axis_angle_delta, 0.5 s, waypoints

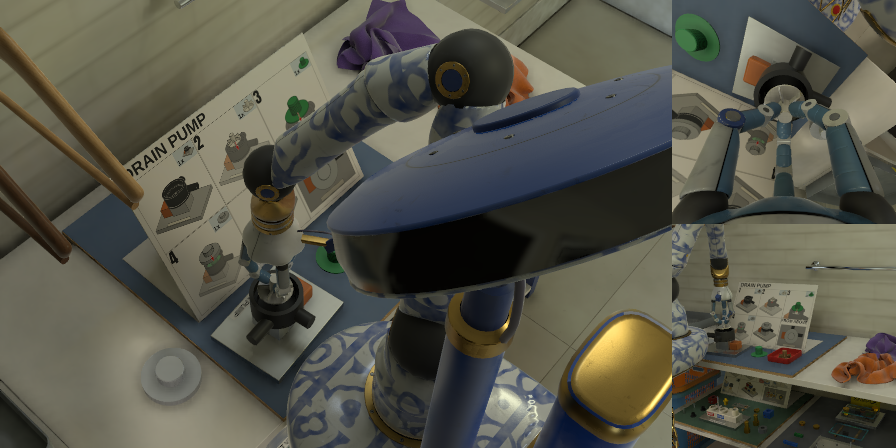R 353 -12 148, 0 2 -100, -1 100 2, 11, tips 0 -12 146, 12 8 146, -12 7 145. Base. Camera -218 530 1355, 38 -46 -80, -75 -66 2

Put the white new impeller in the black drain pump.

position: 0.0 -0.3 -1.2; rotation: -0.55 0.54 -0.64 0.4; gripper: 0.0; thumb: 0.0 1.4 -0.8; index: -2.0 -1.1 -1.3; middle: 1.9 -1.0 -1.2
base: 0.0 0.0 0.0
